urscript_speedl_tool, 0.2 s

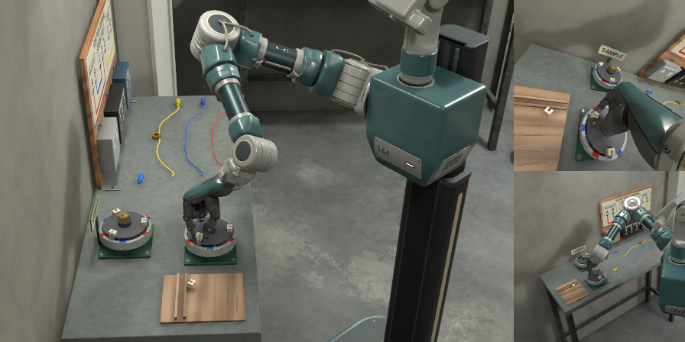R -116 988 1250, -8 98 -20, -95 -1 31, 5, tips 16 32 124, 16 58 125, 6 45 62, -10 42 56, -22 42 51. Base. Camera 1063, 0 55 83, 100 -1 0

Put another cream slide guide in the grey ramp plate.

speedl(in_tool([0.003, -0.009, 0.007, -0.11, -0.02, 0.54]), a=5)
rq_move(255)
set_thumb([0.000, 0.000, 0.000])
set_index([0.000, 0.000, 0.000])
set_middle([0.000, 0.000, 0.000])
set_ring([0.000, 0.000, 0.000])
set_little([0.000, 0.000, 0.000])
set_base([0.000, 0.000, 0.00])
